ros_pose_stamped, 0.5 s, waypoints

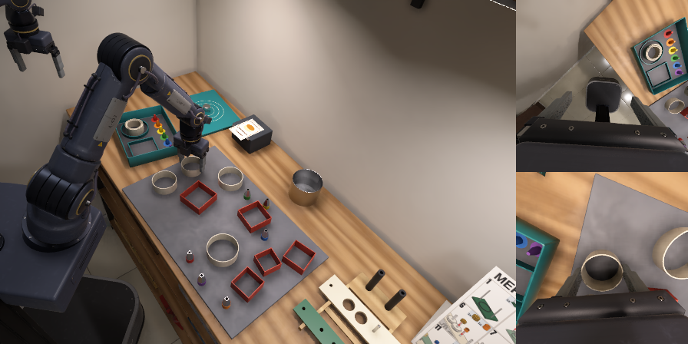R 419 -418 899, 0 0 -100, -33 -94 0, 73. L 472 57 1154, 0 0 -100, 0 -100 0, 110. Base. Camera -399 -638 1791, 68 -1 -73, 11 -99 12
right_pose: {position: {x: 0.4185, y: -0.4178, z: 0.8994}, orientation: {x: 0.985, y: -0.170, z: -0.002, w: 0.000}}
right_gripper: {position: 0.0727}
left_pose: {position: {x: 0.4724, y: 0.0569, z: 1.1537}, orientation: {x: -1.000, y: 0.000, z: 0.001, w: 0.001}}
left_gripper: {position: 0.1100}
base: {forward: 0.0000, left: 0.0000, turn_left: 0.000}

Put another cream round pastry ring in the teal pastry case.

right_pose: {position: {x: 0.4236, y: -0.4090, z: 0.9595}, orientation: {x: 0.985, y: -0.170, z: -0.002, w: 0.000}}
right_gripper: {position: 0.0688}
left_pose: {position: {x: 0.4722, y: 0.0569, z: 1.1538}, orientation: {x: -1.000, y: 0.000, z: 0.001, w: 0.000}}
base: {forward: 0.0002, left: 0.0001, turn_left: 0.000}
